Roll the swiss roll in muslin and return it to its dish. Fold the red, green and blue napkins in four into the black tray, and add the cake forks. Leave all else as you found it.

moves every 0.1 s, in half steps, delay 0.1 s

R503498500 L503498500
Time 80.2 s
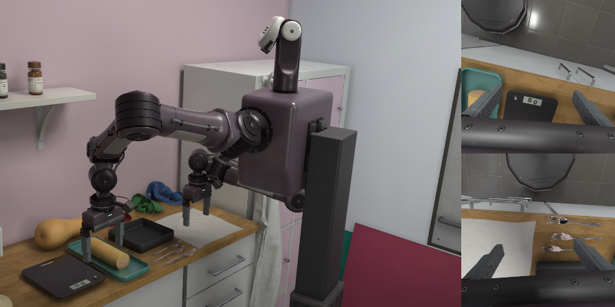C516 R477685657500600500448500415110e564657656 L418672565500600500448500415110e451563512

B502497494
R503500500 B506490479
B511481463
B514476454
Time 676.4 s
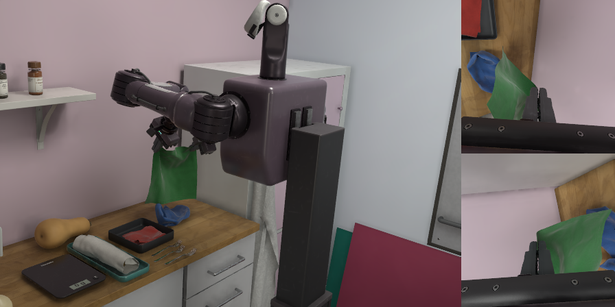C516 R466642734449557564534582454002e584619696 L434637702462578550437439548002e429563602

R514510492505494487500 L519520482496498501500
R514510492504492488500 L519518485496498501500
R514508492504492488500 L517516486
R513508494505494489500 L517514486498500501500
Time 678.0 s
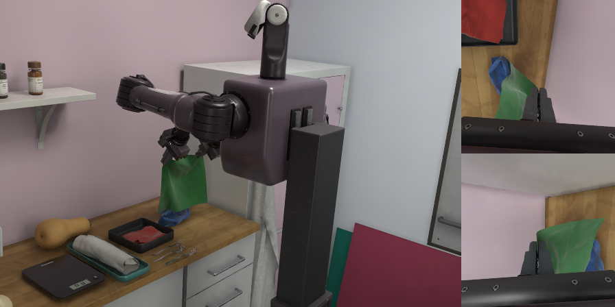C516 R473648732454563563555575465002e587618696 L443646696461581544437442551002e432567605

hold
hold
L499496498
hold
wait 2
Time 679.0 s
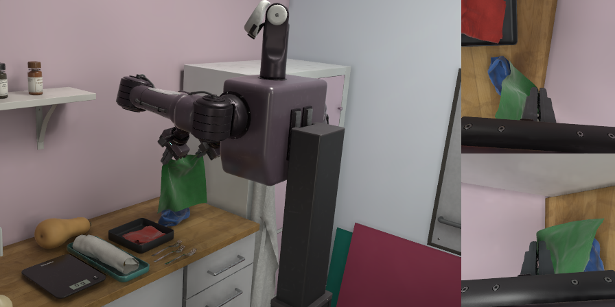C516 R473648732454563563555575465002e587618696 L443646696461581544437442551002e432567605

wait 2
Le494538495
Le489574488
Le494580487
Le502580489
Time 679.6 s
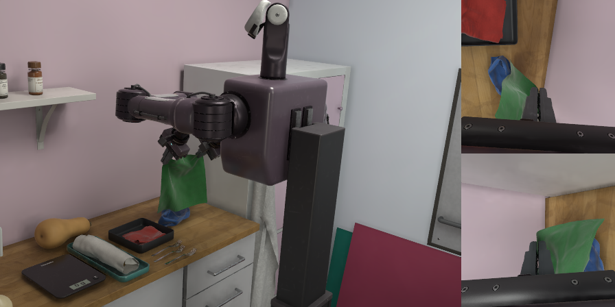C516 R473648732454563563555575465002e587618696 L443646696461581544436442551002e431575604

Le510582490
Le516576491
Le521572492
Le527572493
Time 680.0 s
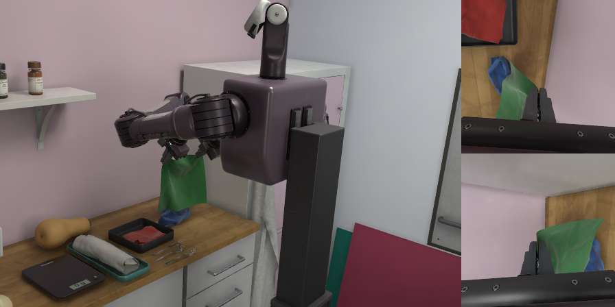C516 R473648732454563563555575465002e587617696 L443646696461581544436442551002e432592601

Le533570494
Le535566495
Le540560494
Le541556493
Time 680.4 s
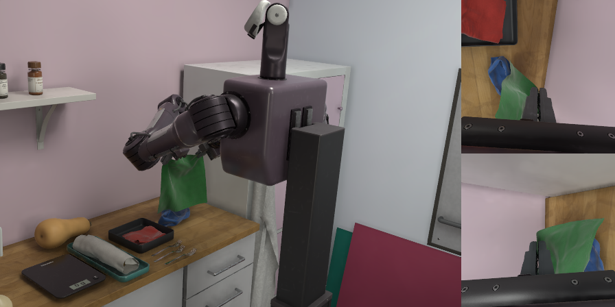C516 R473648732454563563555575465002e587618696 L443646696461581544436442551002e439608600

Le542552490
Le539546490
Le532538487
Le523532484
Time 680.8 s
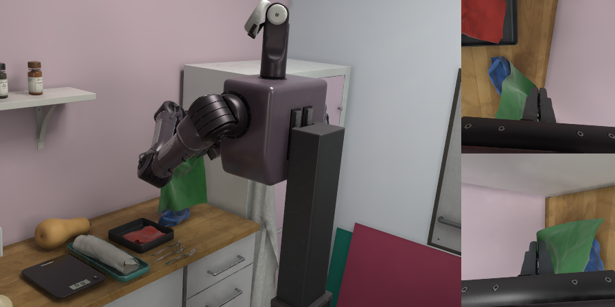C516 R473648732454563563555575465002e587617696 L443646696461581544436442551002e449620598

L501498494
R502498496
R504500495497500500500 L503500493502500503500
R505500494496498501500 L505502489502500503500
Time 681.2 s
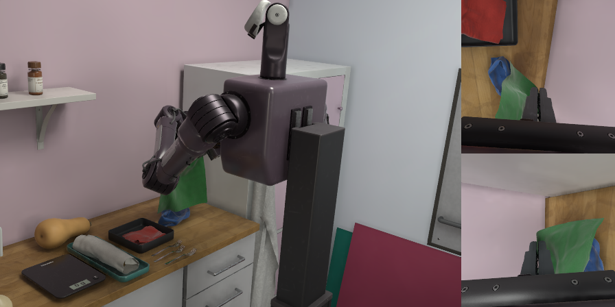C516 R473648732454563562555575465002e587618696 L443646696460581544437441550002e453625596

R509500491494498499500 L504502488502500503500
R510500490494500499500 L505502487502500503500
R510502490494500499500 L504502485503500505500
R509502491494498499500 L506506484505500504500
